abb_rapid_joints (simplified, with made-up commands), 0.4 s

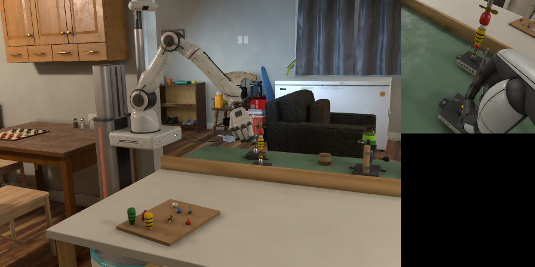R joints -9 26 111 -80 41 132, 708 -9 70, 36 12 -93, 34 -94 1, 0, tips 24 56 151, 27 74 154, 9 63 96, -14 59 86, -30 57 78. Torso joints 522. Base. Camera 1386 -1784 535, -47 86 -21, 88 47 -3
MoveAbsJ [-9.1,25.7,110.9,-79.6,41.2,132.2], v10, fine, tool0;
g_MoveTo 0.0;
Set_thumb [23.6,56.3,151.1];
Set_index [26.9,74.4,153.7];
Set_middle [9.4,62.6,96.4];
Set_ring [-13.9,59.0,85.8];
Set_little [-30.2,57.0,77.6];
Set_torso [521.7];
Set_base [0.0,0.0,0.0];

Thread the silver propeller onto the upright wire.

MoveAbsJ [-9.1,26.0,110.4,-78.6,41.5,130.9], v10, fine, tool0;
Set_thumb [24.7,57.2,153.3];
Set_index [26.8,73.9,155.3];
Set_middle [9.4,62.8,96.0];
Set_ring [-14.1,58.7,84.9];
Set_little [-30.0,57.0,77.0];
Set_torso [520.8];
Set_base [0.0,-0.2,0.0];
